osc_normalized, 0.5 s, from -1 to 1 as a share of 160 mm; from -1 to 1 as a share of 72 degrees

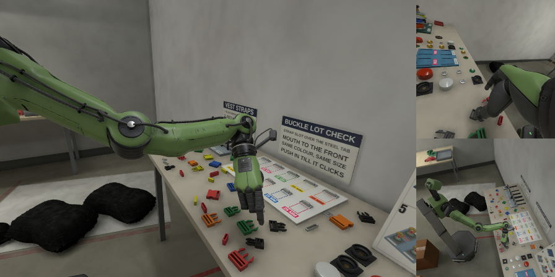R 339 -718 111, 2 -30 -95, -96 -28 7, 31, tips 15 14 125, 15 78 125, 6 43 74, -10 41 66. Base. Camera -87 -820 439, 81 49 -32, 52 -86 1

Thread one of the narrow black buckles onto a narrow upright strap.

[0.025, 0.011, -0.401, -0.005, -0.047, 0.011, 0.62, 0.001, 0.068, -0.006, 0.000, -0.070, -0.006, 0.000, -0.003, -0.011, 0.000, 0.000, -0.007, 0.000, 0.000, 0.000]
